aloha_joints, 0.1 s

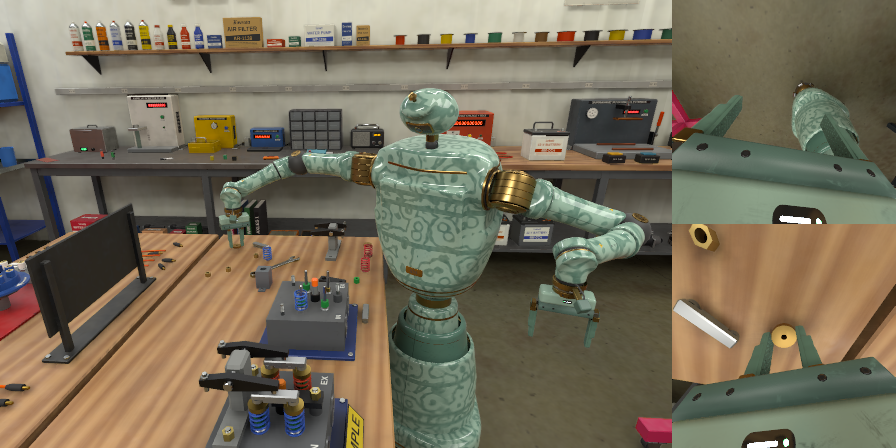R joints 108 94 -124 63 -100 78 -121, 294 -729 23, 1 0 -100, 90 -43 1, 33. L joints 127 126 -128 142 106 -114 75, 223 432 60, 0 0 -100, 29 -96 0, 110. Torso joints 277. Base. Camera 1199 555 661, -72 -60 -35, -64 77 -1
[2.225, 2.202, -2.236, 2.476, 1.853, -1.998, 1.315, 1.00, 1.887, 1.645, -2.163, 1.092, -1.740, 1.365, -2.111, 0.30, 0.277, 0.000, 0.000, 0.000]

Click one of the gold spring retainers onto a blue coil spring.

[2.225, 2.201, -2.236, 2.475, 1.852, -1.997, 1.315, 1.00, 1.899, 1.709, -2.040, 1.282, -1.923, 1.482, -1.993, 0.00, 0.277, 0.000, 0.000, 0.000]
